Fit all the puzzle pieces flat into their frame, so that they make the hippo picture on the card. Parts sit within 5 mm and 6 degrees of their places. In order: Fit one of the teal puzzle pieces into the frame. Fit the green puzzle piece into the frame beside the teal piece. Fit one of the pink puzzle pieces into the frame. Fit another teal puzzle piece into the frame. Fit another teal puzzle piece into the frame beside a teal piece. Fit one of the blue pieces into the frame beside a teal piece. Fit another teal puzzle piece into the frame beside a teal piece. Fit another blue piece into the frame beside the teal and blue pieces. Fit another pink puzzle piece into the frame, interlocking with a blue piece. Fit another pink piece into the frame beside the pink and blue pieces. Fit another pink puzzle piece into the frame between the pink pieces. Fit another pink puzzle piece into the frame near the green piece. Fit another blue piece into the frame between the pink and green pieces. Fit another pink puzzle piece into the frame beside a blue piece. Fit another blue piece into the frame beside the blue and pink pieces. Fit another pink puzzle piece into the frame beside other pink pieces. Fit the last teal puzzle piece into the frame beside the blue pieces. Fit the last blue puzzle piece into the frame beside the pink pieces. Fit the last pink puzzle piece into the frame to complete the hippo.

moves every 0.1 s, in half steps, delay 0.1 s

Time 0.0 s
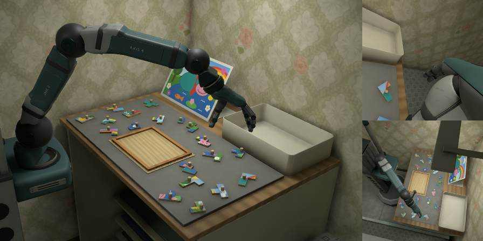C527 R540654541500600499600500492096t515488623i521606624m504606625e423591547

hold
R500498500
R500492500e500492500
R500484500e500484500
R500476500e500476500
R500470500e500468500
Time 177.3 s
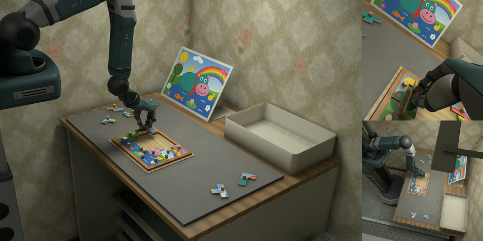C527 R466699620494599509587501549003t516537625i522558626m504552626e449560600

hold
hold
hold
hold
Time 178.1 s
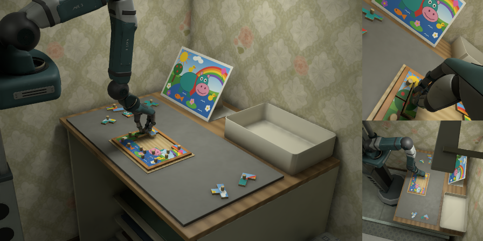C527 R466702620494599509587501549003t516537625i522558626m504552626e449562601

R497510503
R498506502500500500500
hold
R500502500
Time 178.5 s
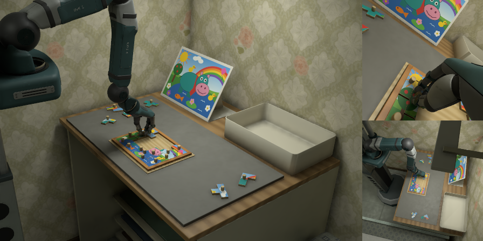C527 R466704621494599509587501549003t516537625i522558626m504552626e449564601

hold
hold
R500502500502500498500t500504499i499496499
R498500500503500497500t500501500i500499500
Rt500499500i500501500m500501500
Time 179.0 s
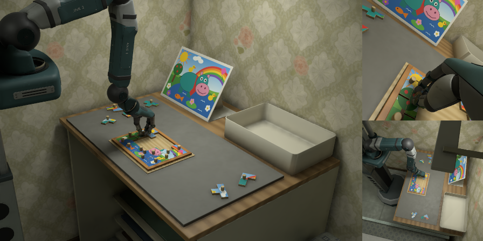C527 R466704621495599510587499549003t515537625i521558626m504552625e450565602

Rt500497500i500503500m500504500
R500498500t500495500i500505500m500506500
R502490498t500488499i500512499m500514500
R508476490500502500500t500491499i500509499m500516499
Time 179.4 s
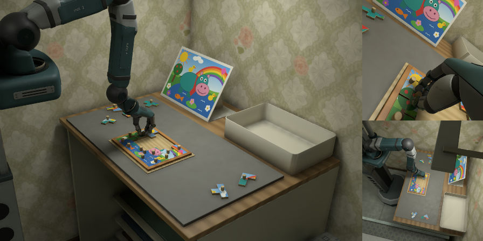C527 R466704621495599510587499549011t515534625i522562626m504556625e450565602

R519464476498506500500i500504500m500510500
R542474448497512497500t500498500i500499500
R562488421495518497500
R572496409495522497500m500499500
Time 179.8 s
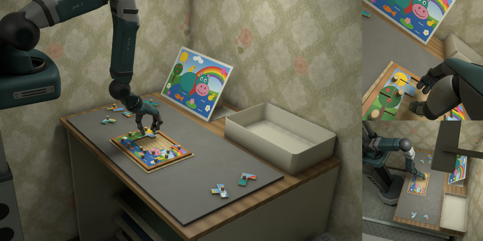C527 R472698612497600509590498543028t515526624i522568626m504569625e452559596

R576500404493522496500
R576500404492520498500
R576500404492520498500
R576500402492518498500
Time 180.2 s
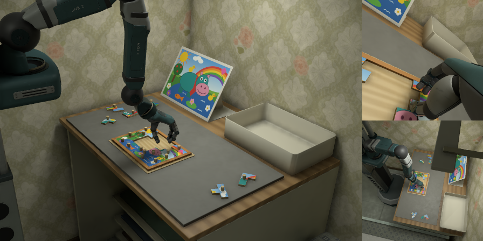C527 R488698593500600504596499528027t515526624i522568625m504568625e459558580

R574500401492516498500
R574500401492516498500
R574500401492516498500
R574500403492514498500
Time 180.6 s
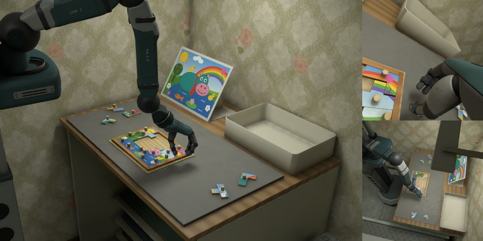C527 R505698572501600499599499516027t515526624i522568625m504568625e464558564

R574500403492512498500
R576498402492510500500
R574498403492510500500
R571500405494510501500
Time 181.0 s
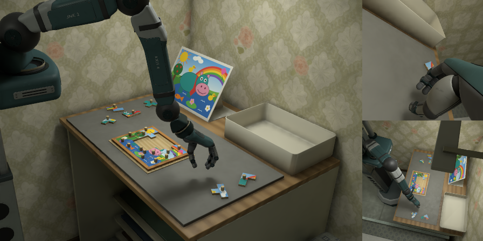C527 R523698549500600493600500506027t515526624i522568625m504568625e466562548

R568502410494508499500
R551510431494504499500
R535516452496502499500
R518512475
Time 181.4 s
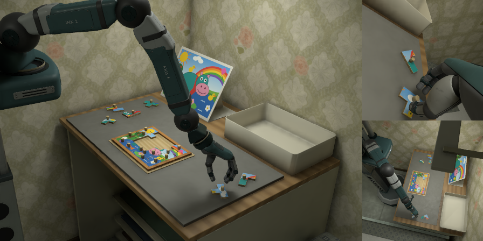C527 R535700533500599489600501502027t515526624i522568625m504568625e467569540

hold
hold
hold
R502506500500500500500t500505500i500495500m500495500
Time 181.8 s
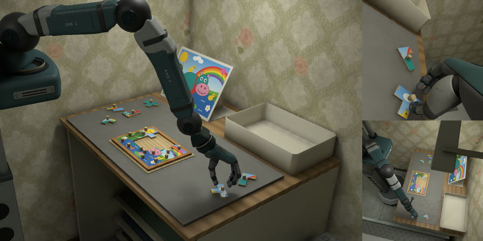C527 R536701532500599489600500501027t515526624i522568625m504568625e467570540

R502510500
R502516500t500505500i500494500m500495500
R502518500t500504500i500494500m500495500
R500514502t500504500i500494500m500495500
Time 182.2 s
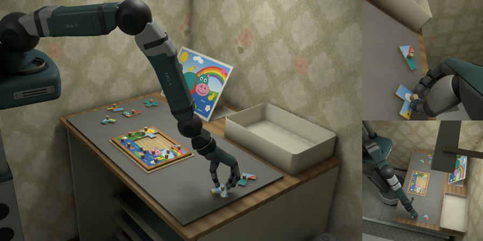C527 R536704532500599489600501501017t515531624i522562626m504563625e468572540

R500508502t500504500i500494500m500495500
R500504500t500504500i500494500m500495500
Rt500504500i500494500m500495500
Rt499500500i499499499m500495500
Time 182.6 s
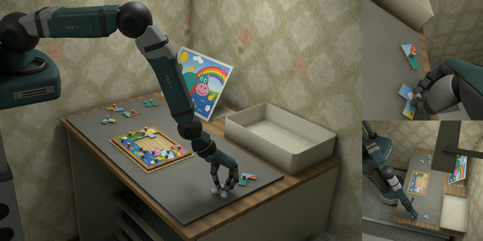C527 R536705533500599489600500501007t516534625i522556626m504557625e468574540

Rt500499500m500495500
R498502500t500505498i499495498m500500499
Rt501507498
hold
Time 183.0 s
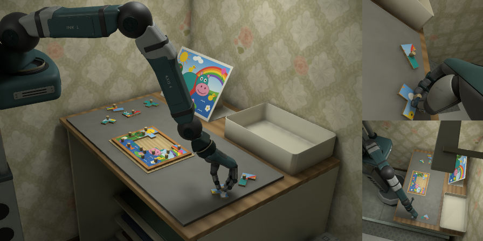C527 R536705532500599489600500501005t515534624i521555626m504553625e468574540

Rt501505499
Rm500499500
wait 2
R499492494515520499500
R498486489529542498500
